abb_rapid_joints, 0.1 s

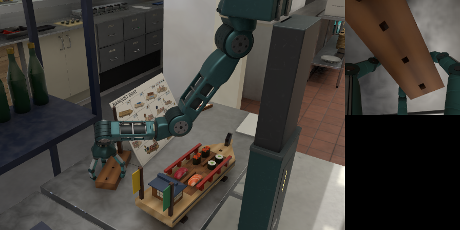R joints -47 26 69 -40 -90 -99, 442 281 25, 0 -1 -100, -80 59 -1, 94, tips 0 -51 153, 57 33 152, -42 24 152. Torso joints 723. Base. Camera -339 1011 831, 48 -74 -46, -83 -55 2
MoveAbsJ [-46.9,26.3,68.8,-40.1,-90.1,-98.7], vmax, fine, tool0;
g_MoveTo 93.8;
Set_thumb [0.0,-51.1,152.5];
Set_index [57.1,33.0,152.1];
Set_middle [-42.1,24.3,152.3];
Set_torso [722.9];
Set_base [0.0,0.0,0.0];

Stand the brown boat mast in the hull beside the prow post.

MoveAbsJ [-48.3,27.4,67.9,-40.1,-90.8,-98.1], vmax, fine, tool0;
g_MoveTo 78.3;
Set_thumb [0.0,-40.6,151.1];
Set_index [29.7,17.1,150.5];
Set_middle [-25.8,15.0,149.6];
Set_base [0.1,0.0,0.0];
